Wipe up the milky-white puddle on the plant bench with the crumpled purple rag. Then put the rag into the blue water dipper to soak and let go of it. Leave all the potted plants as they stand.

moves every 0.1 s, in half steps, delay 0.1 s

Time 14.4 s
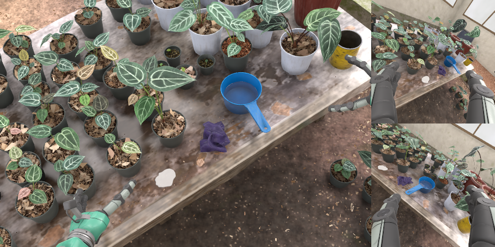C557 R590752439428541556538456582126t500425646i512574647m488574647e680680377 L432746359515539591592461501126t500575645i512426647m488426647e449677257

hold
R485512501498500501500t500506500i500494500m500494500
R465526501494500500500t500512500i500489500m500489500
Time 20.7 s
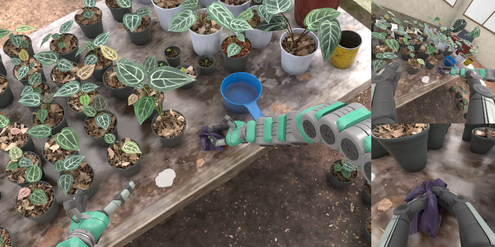C557 R498833449429561535544500590000t500492647i512505648m488513647e569737398 L432746359515539591592461501126t500575645i512426647m488426647e449677257

Rm500493500
Rm500493499
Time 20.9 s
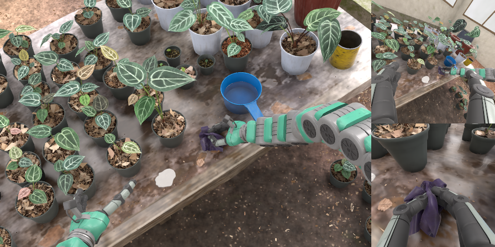C557 R498833449429561535544500590000t500491646i512504648m488510648e569737398 L432746359515539591592461501126t500575645i512426647m488426647e449677257

Rm500493499
R499490498500498500500m500492499
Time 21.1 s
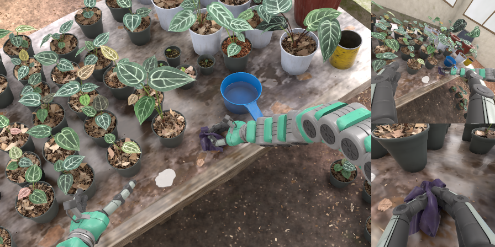C557 R498833449429561535544500590000t500491646i512504648m488508648e569737399 L432746359515539591592461501126t500575645i512426647m488426647e449677257

R499464498500496500500
R500434500500492500500t500507497i500494497m500495497
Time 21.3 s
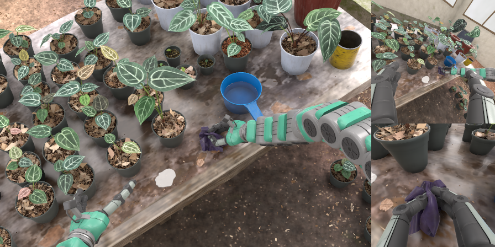C557 R498831449429561534543500590000t500490647i512504648m488506648e569736399 L432746359515539591592461501126t500575645i512426647m488426647e449677257

R498408501501490502500t500518491i500485493m500488493
R497396499501488502500t500528484i500478488m500480489
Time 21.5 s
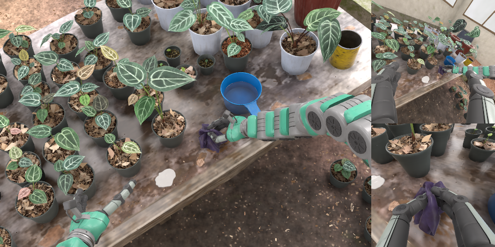C557 R498823449427561532540500592000t500491646i512504648m488505647e571730400 L432746359515539591592461501126t500575645i512426647m488426647e449677257

R493396492499488503500t500531481i500475486m500477487
R480402479499488503500t500530481i500475485
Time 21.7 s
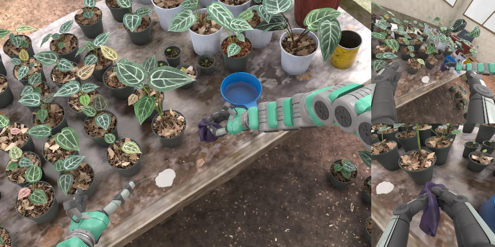C557 R497808448425560529536500593000t500492646i512503647m488505647e574715401 L432746359515539591592461501126t500575645i512426647m488426647e449677257

R463420458500486500500
R446442440501486502500
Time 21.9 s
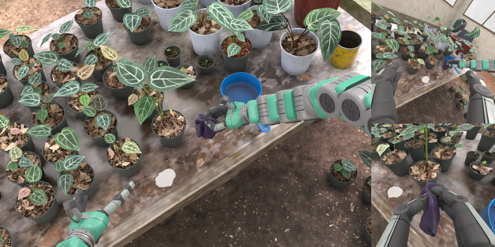C557 R493799443424559525531500595000t500492646i512503647m488505647e573707398 L432746359515539591592461501126t500575645i512426647m488426647e449677257

R436472428499488503500
R431490424501488502500
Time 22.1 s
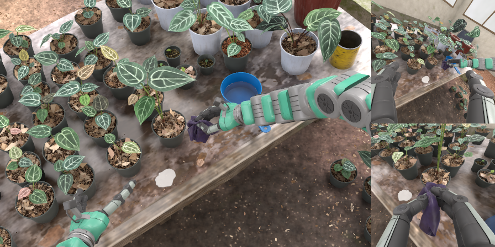C557 R486796435422559521526500596000t500492646i512503647m488505647e569705394 L432746359515539591592461501126t500575645i512426647m488426647e449677257

R430498422501488502500
R429500420501488502500
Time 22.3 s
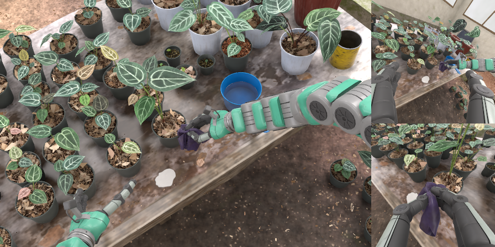C557 R478795427421558518522500598000t500492646i512503647m488505647e563705389 L432746359515539591592461501126t500575645i512426647m488426647e449677257

R429504420501488502500
R432516423499488503500
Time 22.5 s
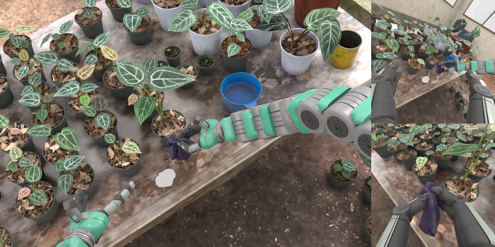C557 R470796418420558514518500598000t500492646i512503647m488505647e558705384 L432746359515539591592461501126t500575645i512426647m488426647e449677257

R436536428499490503500
R446560438501494502500
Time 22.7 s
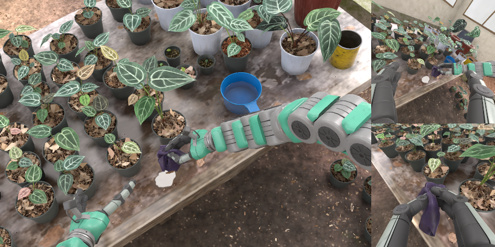C557 R465798412419557512514500599000t500492646i512503647m488505647e555707382 L432746359515539591592461501126t500575645i512426647m488426647e449677257

R462582454
R473590469
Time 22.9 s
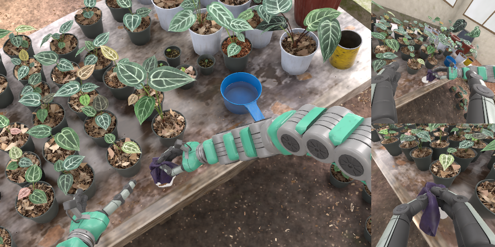C557 R458808404418557510512500599000t500492646i512503647m488505647e547717377 L432746359515539591592461501126t500575645i512426647m488426647e449677257

R483592480500500500500
R487582485e479574494
